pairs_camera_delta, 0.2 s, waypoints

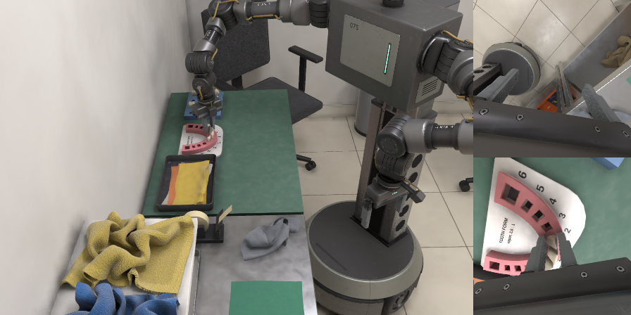R -109 -118 1825, 5 77 63, 80 -41 44, 21. L 405 161 1280, 5 77 63, -89 32 -33, 108. Base. Camera 1096, -5 -78 -63

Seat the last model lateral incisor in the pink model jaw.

R: position x=+0 y=-5 z=-5 rotation rx=+0.0 ry=-0.1 rz=-0.2 grip=+3 | L: position x=+1 y=-1 z=+0 rotation rx=+0.0 ry=-0.4 rz=-0.4 | base forward=+0 left=+0 turn_left=+0.0
